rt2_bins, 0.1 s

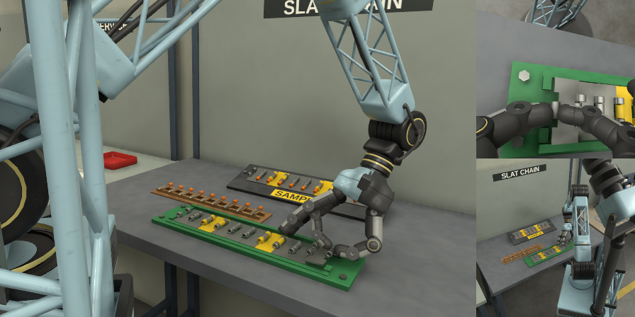R 214 -513 37, -18 52 -84, 66 70 28, 4, tips 0 -15 159, 30 94 176, 0 12 161, -30 95 176. Camera -375 -205 394, 95 -19 -26, -19 -98 2

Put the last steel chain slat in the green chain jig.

0 128 128 126 128 128 128 255 128 128 128 128 128 128 128 128 128 128 128 128
